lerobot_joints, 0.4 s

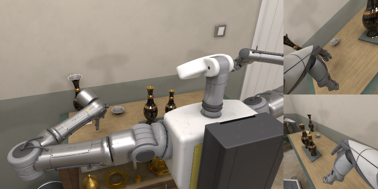R joints 78 105 -68 122 135 -49 6, 495 -323 1026, -25 43 -87, 87 50 0, 53, tips 11 3 134, 16 99 136, 7 47 80, -11 44 71. L joints 13 85 -10 140 64 -67 44, 504 359 915, 0 0 -100, -97 26 0, 85, tips 10 0 134, 26 -102 135, 7 -102 135, -11 -43 71. Torso joints 606. Base. Camera -466 381 1593, 85 -23 -48, -27 -96 -3
{"right_j1.pos": 77.9, "right_j2.pos": 104.8, "right_j3.pos": -68.4, "right_j4.pos": 122.4, "right_j5.pos": 135.0, "right_j6.pos": -48.8, "right_j7.pos": 5.7, "right_grip.pos": 52, "right_thumb_x.pos": 10.8, "right_thumb_y.pos": 3.0, "right_thumb_z.pos": 134.1, "right_index_x.pos": 16.3, "right_index_y.pos": 98.6, "right_index_z.pos": 135.6, "right_middle_x.pos": 6.9, "right_middle_y.pos": 46.7, "right_middle_z.pos": 80.2, "right_ring_x.pos": -10.6, "right_ring_y.pos": 43.6, "right_ring_z.pos": 71.3, "left_j1.pos": 13.2, "left_j2.pos": 84.9, "left_j3.pos": -10.2, "left_j4.pos": 140.1, "left_j5.pos": 64.0, "left_j6.pos": -67.1, "left_j7.pos": 43.8, "left_grip.pos": 82, "left_thumb_x.pos": 10.3, "left_thumb_y.pos": -0.2, "left_thumb_z.pos": 134.0, "left_index_x.pos": 25.8, "left_index_y.pos": -101.9, "left_index_z.pos": 135.4, "left_middle_x.pos": 7.0, "left_middle_y.pos": -101.8, "left_middle_z.pos": 135.4, "left_ring_x.pos": -10.7, "left_ring_y.pos": -43.3, "left_ring_z.pos": 70.8, "t1.pos": 606.0, "forward.pos": 0.0, "left.pos": 0.0, "turn_left.pos": 0.0}

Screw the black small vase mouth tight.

{"right_j1.pos": 77.9, "right_j2.pos": 105.5, "right_j3.pos": -68.2, "right_j4.pos": 123.0, "right_j5.pos": 135.3, "right_j6.pos": -48.6, "right_j7.pos": 5.6, "right_grip.pos": 52, "right_thumb_x.pos": 11.1, "right_thumb_y.pos": 3.0, "right_thumb_z.pos": 134.1, "right_index_x.pos": 16.4, "right_index_y.pos": 98.2, "right_index_z.pos": 135.6, "right_middle_x.pos": 6.9, "right_middle_y.pos": 46.7, "right_middle_z.pos": 79.6, "right_ring_x.pos": -10.6, "right_ring_y.pos": 43.5, "right_ring_z.pos": 70.7, "left_j1.pos": 12.2, "left_j2.pos": 85.4, "left_j3.pos": -9.2, "left_j4.pos": 140.7, "left_j5.pos": 64.0, "left_j6.pos": -66.8, "left_j7.pos": 44.1, "left_grip.pos": 82, "left_thumb_x.pos": 10.2, "left_thumb_y.pos": 0.3, "left_thumb_z.pos": 134.0, "left_index_x.pos": 25.8, "left_index_y.pos": -102.0, "left_index_z.pos": 135.4, "left_middle_x.pos": 7.0, "left_middle_y.pos": -101.9, "left_middle_z.pos": 135.4, "left_ring_x.pos": -10.5, "left_ring_y.pos": -43.7, "left_ring_z.pos": 70.4, "t1.pos": 606.0, "forward.pos": -28.3, "left.pos": 1.0, "turn_left.pos": 0.0}
